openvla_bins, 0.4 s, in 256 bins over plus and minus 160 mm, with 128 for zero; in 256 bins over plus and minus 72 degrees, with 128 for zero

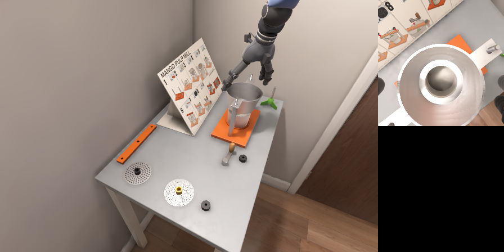R 220 -169 769, -10 57 82, 93 -23 27, 152, tips 0 -89 177, 15 87 178, -15 87 178. Base. Camera 618, -1 -74 -68

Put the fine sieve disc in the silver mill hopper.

127 123 124 128 128 128 255 128 128 128 128 128 128 128 128 128 128 128 128
